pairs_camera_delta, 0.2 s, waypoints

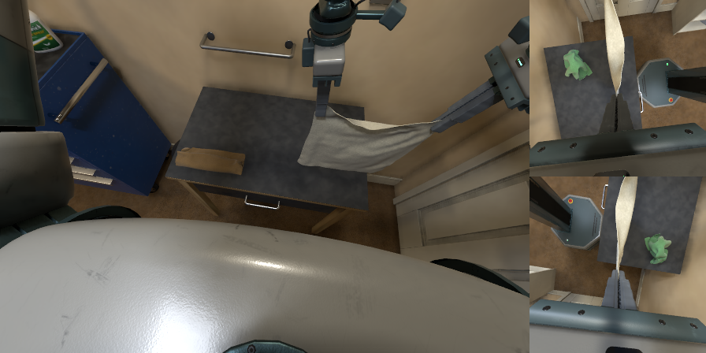R 402 -119 449, -17 38 91, 16 -90 40, 2. L 136 -162 471, 16 44 88, -15 90 -42, 2. Base. Camera 1471, 0 -41 -91

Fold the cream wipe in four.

R: position x=+0 y=+4 z=-1 rotation rx=-0.8 ry=-0.1 rz=+0.0 grip=+3 | L: position x=-1 y=+4 z=-1 rotation rx=-0.8 ry=-0.1 rz=+0.0 grip=-2 | base forward=+0 left=+0 turn_left=+0.0
